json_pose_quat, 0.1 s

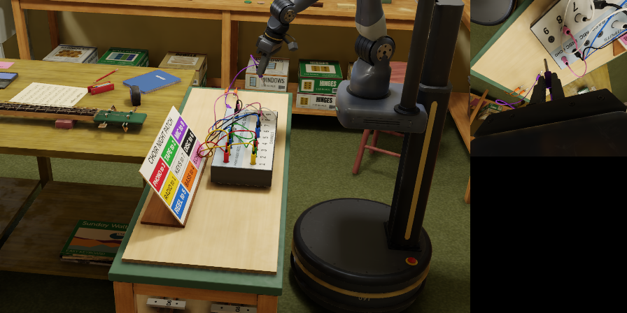R 456 186 221, 28 -3 -96, 32 94 7, 14. Base. Camera 362 2149 998, 8 -87 -49, -99 -10 2
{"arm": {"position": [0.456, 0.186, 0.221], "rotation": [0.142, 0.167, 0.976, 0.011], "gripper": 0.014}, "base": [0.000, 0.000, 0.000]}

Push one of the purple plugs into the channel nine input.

{"arm": {"position": [0.446, 0.212, 0.211], "rotation": [0.237, 0.132, 0.962, -0.006], "gripper": 0.000}}
